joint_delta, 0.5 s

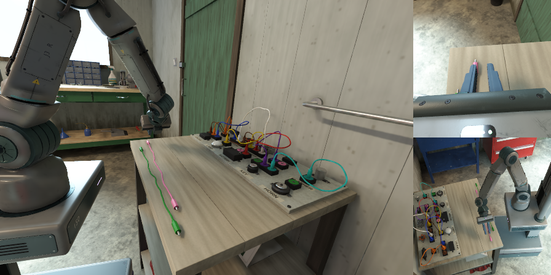R joints 9 19 35 132 66 42 44, 356 298 68, -16 74 -66, 97 24 3, 18. Torso joints 388. Base. Camera 386 -521 318, 24 92 -31, 97 -23 7

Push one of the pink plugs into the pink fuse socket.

R513507509537553496457500 B500500500
